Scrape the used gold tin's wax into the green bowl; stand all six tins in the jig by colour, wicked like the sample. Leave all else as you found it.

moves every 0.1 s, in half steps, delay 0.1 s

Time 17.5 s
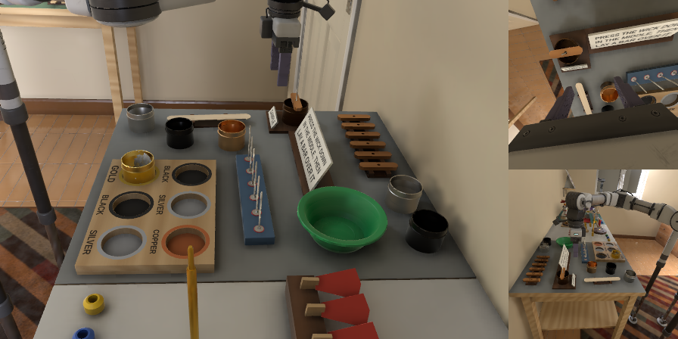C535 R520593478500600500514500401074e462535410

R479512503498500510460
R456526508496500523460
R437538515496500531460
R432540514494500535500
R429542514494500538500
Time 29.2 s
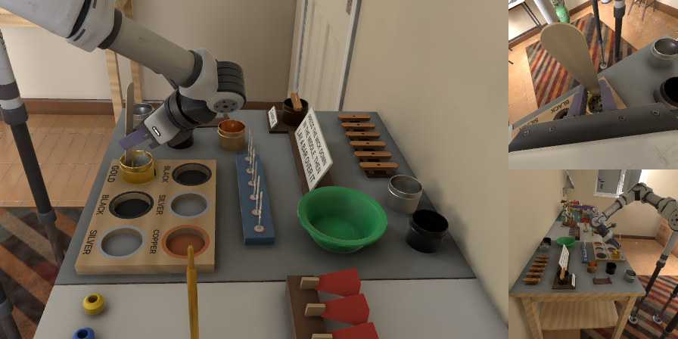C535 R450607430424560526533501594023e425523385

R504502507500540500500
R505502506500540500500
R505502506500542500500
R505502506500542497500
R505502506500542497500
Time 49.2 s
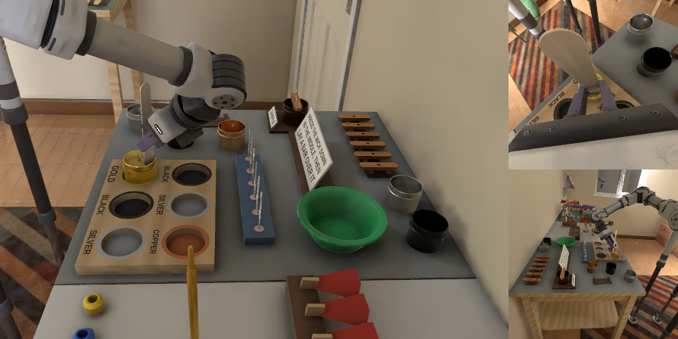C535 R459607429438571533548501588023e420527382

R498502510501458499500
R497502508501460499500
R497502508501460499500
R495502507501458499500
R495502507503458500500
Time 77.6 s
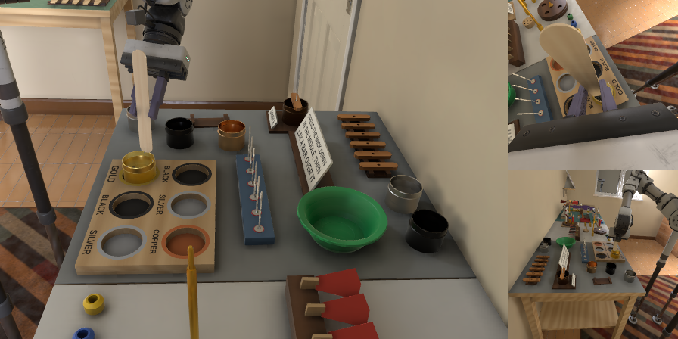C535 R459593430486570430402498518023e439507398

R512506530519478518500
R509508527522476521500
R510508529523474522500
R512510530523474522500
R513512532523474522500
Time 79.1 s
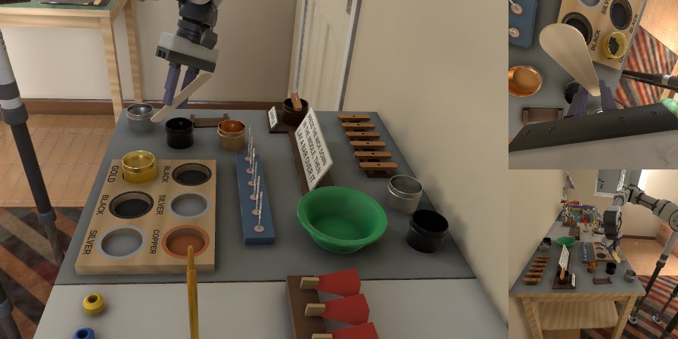C535 R468602457474591467428459444023e447526396

R510518537525474521500
R510520537525476521500
R510522537522476521500
R510524537522474521500
R510524537522474521500e527520524
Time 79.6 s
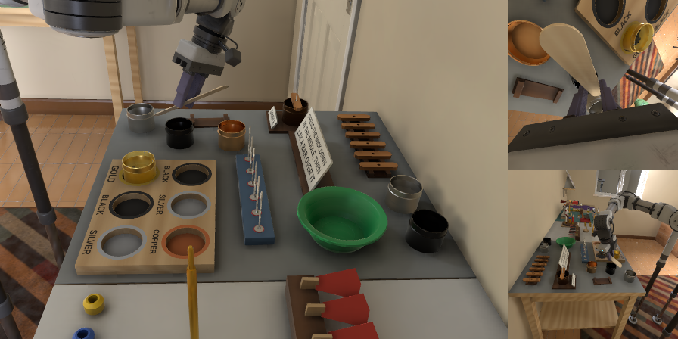C535 R471607466463590478451461422023e452536399

R510524537523476522500e529510528
R511522536522476521500e527516526
R511524536523474522500
R511524536523474522500
R510526537522474521500
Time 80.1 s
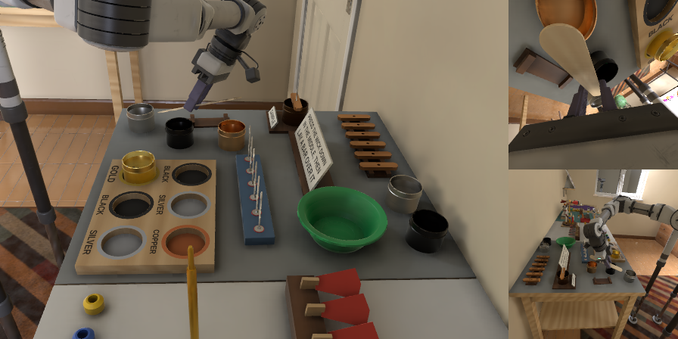C535 R474613475450585486478472407023e459542406

R510526534522476521500e524536532
R509526533522476521500e530516541
R510524534523476522500e528520542
R510522534523476519500e525528542
R507526529521478519500e517534533
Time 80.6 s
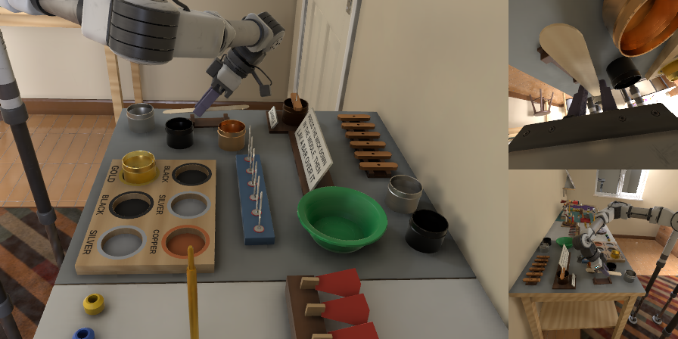C535 R476618483438578489500487401023e466550415

R506526521516480515500e517522533
R504526513511488509500e516508529
R503526509504496502511e509496516
R503518503500500500500e505496509
hold
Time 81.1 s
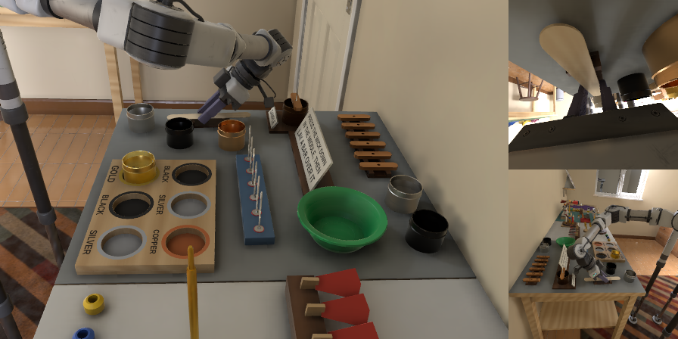C535 R478626489432572490515500401023e470555423

hold
hold
hold
R497472497
R496446490500502500540
R488434470500514500540
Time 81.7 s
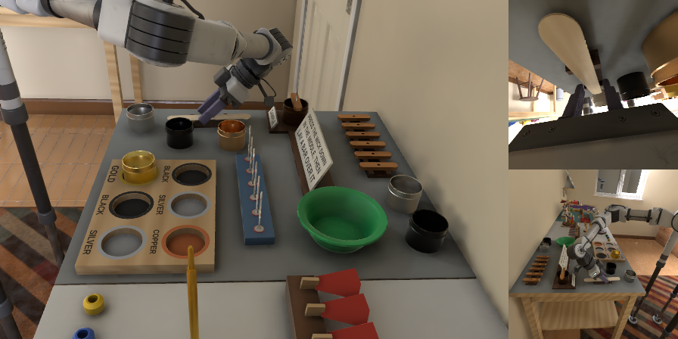C535 R478623488431572490515500401034e471554423

R478442450501524501540
R472458441501530504540
R474476442501530504532
R475488444501534504500
R474492442501538504500
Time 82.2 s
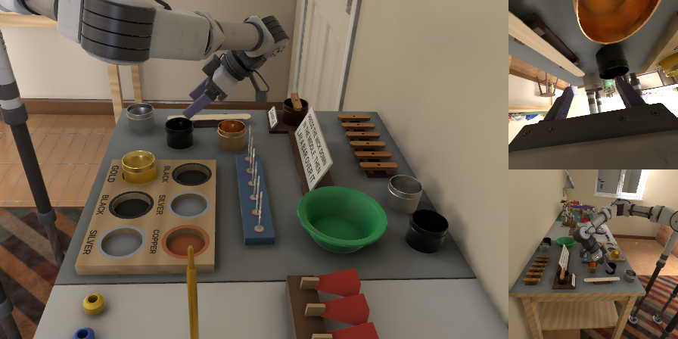C535 R472612476430571506493501400080e460547407

R473496438501540504500e419490428
R470498432501540504500
R472498428501540504500
R470498427503540506500
R472498425501540504500
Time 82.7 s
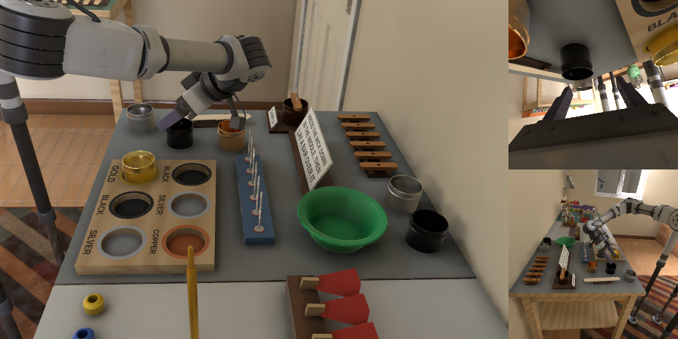C535 R465611459434568531458501409080e438546388

R470500427501540504500
R472500425501540504500
R472500425501540504500
R473500427501538504500
R474500431503536503500
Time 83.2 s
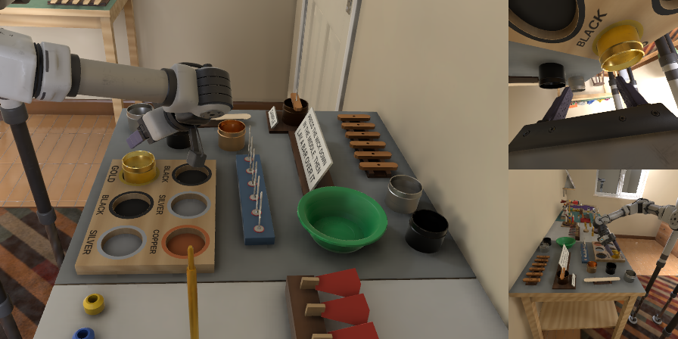C535 R457611440447566554429501429080e411545377

R481498444501528501500e431486493
R486498461500520503500
R494500481500510503500
hold
R500500500500500500500
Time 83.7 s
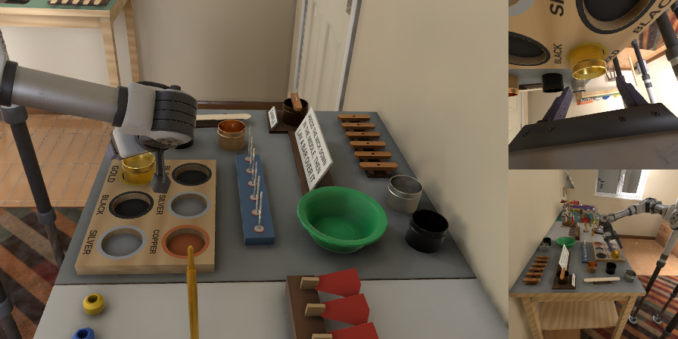C535 R453611430457564564417500444080e395543375

hold
hold
R500516500
R500532500
R500544500
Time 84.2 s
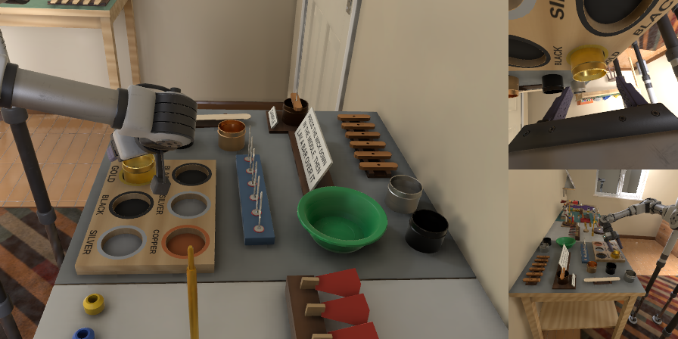C535 R453612430457564564417500444080e395543375

R501544499
R501536499
R500524500
R500512500
R500504500
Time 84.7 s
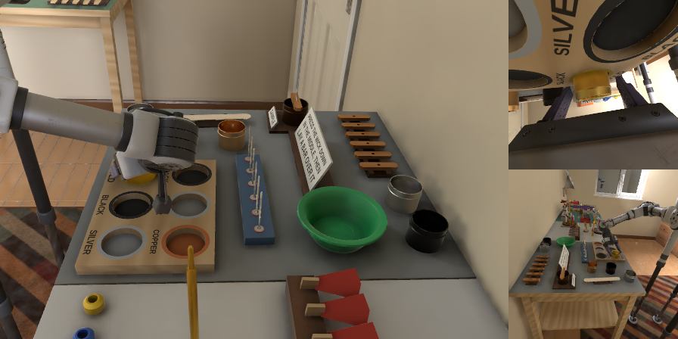C535 R453621429457564564417500444080e397549376

hold
R500500500500500500475
hold
hold
hold
hold
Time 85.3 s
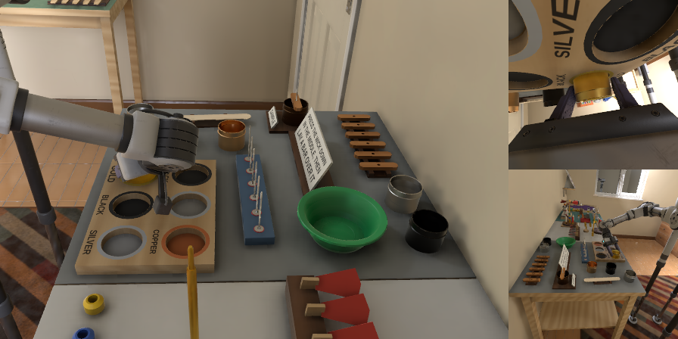C535 R453621429457564564417500444059e397550376

hold
hold
R500500500500500500496
hold
hold
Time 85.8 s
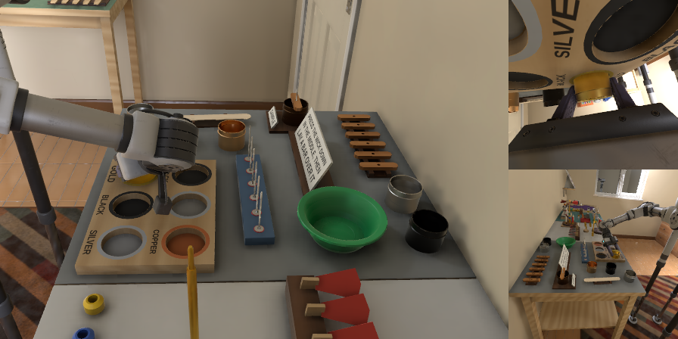C535 R453621429457564564417500444058e397550376

hold
hold
hold
R500474500
R504450499
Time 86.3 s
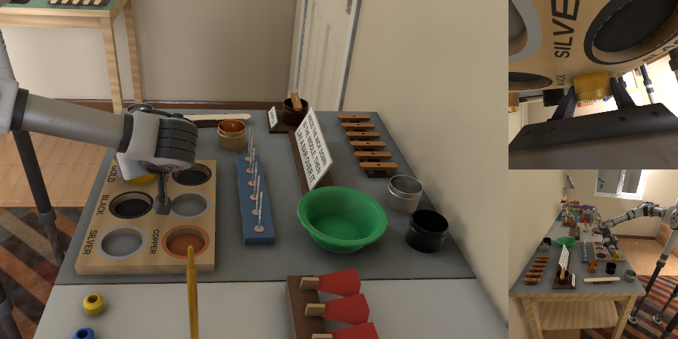C535 R453621429457564564417500444058e397550376

R520442489496504498500
R542454480490508498500
R565462470480514496500e534454504
R578468463473518495500
R589468458468522492500
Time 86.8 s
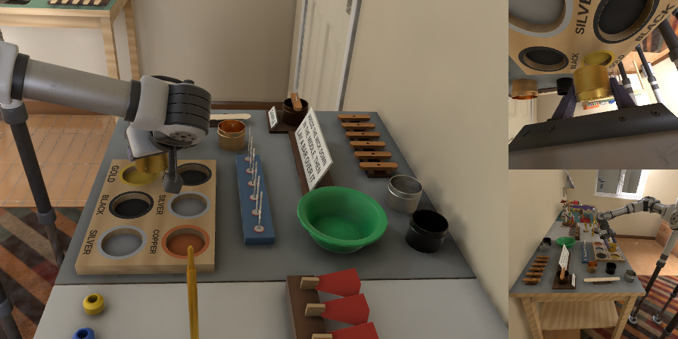C535 R463609425462571560413496450058e399541376

R598466453466524493500
R601466450466524493500
R601466450466522493500
R599468451466522493500e559448525
R595470453466522493500
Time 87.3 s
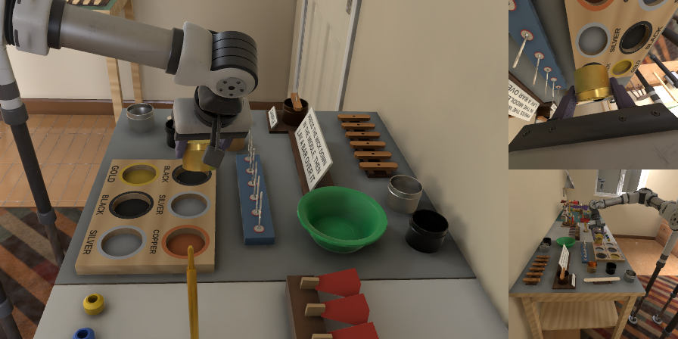C535 R488600413477588543405490470058e412529379

R584474455469522493500
R575478460472520493500
R572484463478516494500
R575492463483510497500
R574502462483512497500
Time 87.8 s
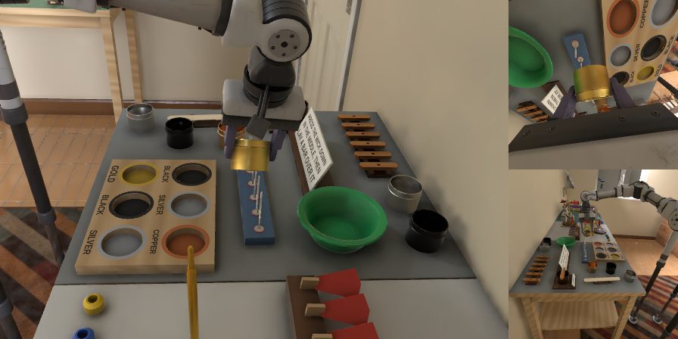C535 R508594402488596524401490489058e426520386

R569510463476516495500
R574516459469520493500
R582518456466522493500
R591520451466522493500
R591522451466520493500
